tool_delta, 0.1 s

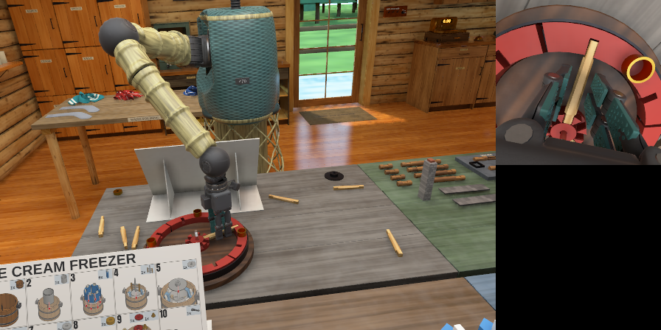R -116 641 897, -1 100 -1, 47 0 -88, 30. Base. Camera 696, -2 43 90, 100 5 0

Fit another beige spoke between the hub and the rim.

R498499481500500501500 B500500500
